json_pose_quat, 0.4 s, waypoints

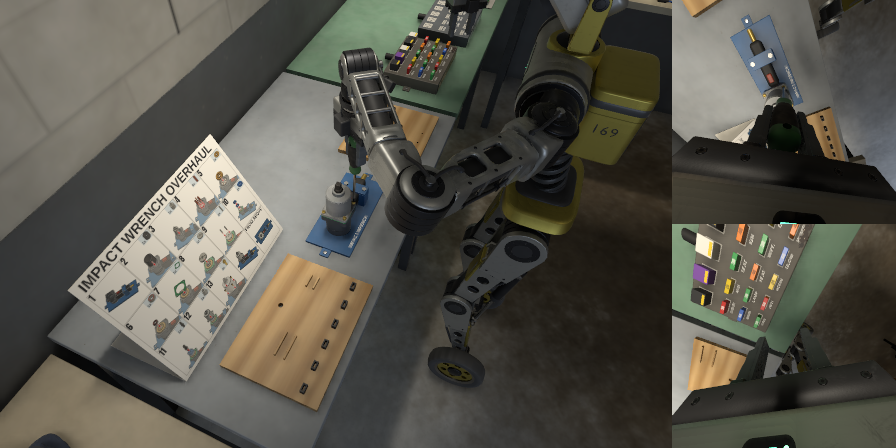R 329 -430 190, 0 0 -100, -77 -64 0, 46. L 383 264 247, -1 -1 -100, -81 59 0, 32. Base. Camera 126 927 911, 26 -56 -79, -91 -42 0
{"right": {"position": [0.329, -0.430, 0.190], "rotation": [0.001, 0.905, -0.425, 0.002], "gripper": 0.046}, "left": {"position": [0.383, 0.264, 0.247], "rotation": [0.005, 0.453, -0.892, 0.001], "gripper": 0.032}, "base": [0.000, 0.000, 0.000]}

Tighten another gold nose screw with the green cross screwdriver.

{"right": {"position": [0.328, -0.430, 0.190]}, "left": {"position": [0.383, 0.264, 0.243], "rotation": [0.004, 0.276, -0.961, 0.000], "gripper": 0.000}, "base": [0.000, 0.000, 0.001]}
